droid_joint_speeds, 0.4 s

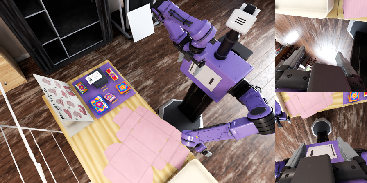R joints 151 25 86 97 101 130 -150, 292 -34 1337, 0 0 -100, 0 -100 0, 94. L joints 135 22 19 112 -23 -91 59, 363 300 962, -46 42 -78, -27 -90 -33, 94. Torso joints 788. Base. Camera 820 219 2000, -32 -38 -87, -79 62 2

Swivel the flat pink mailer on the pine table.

[0.00, 0.00, 0.00, -0.01, 0.00, 0.01, -0.01, 0.00, -0.81, 0.63, 0.92, 0.45, -1.40, -0.03, 1.37, 0.00, -0.002, 0.000, 0.000, 0.000]
